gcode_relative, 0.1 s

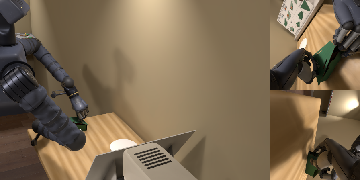R 304 182 25, 85 14 -50, -15 99 1, 10, tips 15 30 124, 15 67 126, 7 43 73, -10 40 65, -22 39 59. L 406 199 50, 24 3 -97, -15 99 0, 0, tips 17 -40 106, 20 -51 107, 7 -44 68, -10 -41 61, -22 -40 55. Camera 0 -1330 926, 40 83 -39, 91 -41 6

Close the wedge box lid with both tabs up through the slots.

T1 G91 G1 X0.0 Y0.0 Z0.0 A0.0 B0.0 C0.0 S7.8
T2 G91 G1 X-0.9 Y-0.2 Z-0.9 A0.0 B0.0 C0.0 S0.2
